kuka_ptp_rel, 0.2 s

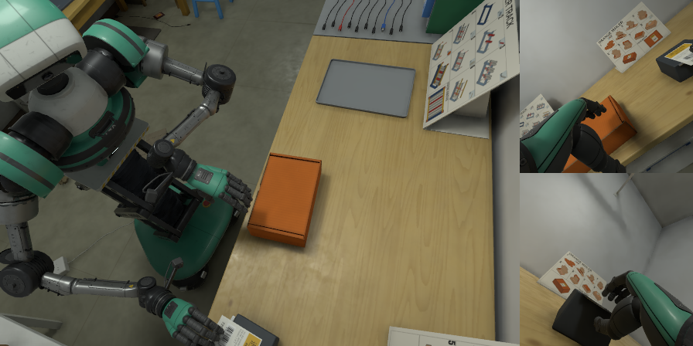R joints 8 45 -22 99 -88 -32 129, 605 -316 78, 91 -5 -42, 42 -2 91, 39, tips 15 20 125, 21 73 126, 4 73 125, -13 74 122, -27 75 109. L joints 71 19 -73 113 16 -102 79, 496 -31 142, 23 2 -97, -97 -8 -24, 96, tips 15 10 123, 21 -104 125, 4 -104 125, -13 -105 122, -28 -103 103. Torso joints 233. Base. Camera 836 -261 889, -34 40 -85, 89 44 -15

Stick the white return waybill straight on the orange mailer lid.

R: PTP_REL {A1 0.07, A2 0.07, A3 -0.01, A4 -0.16, A5 -0.14, A6 0.03, A7 0.27}
R: GRIP(38.8)
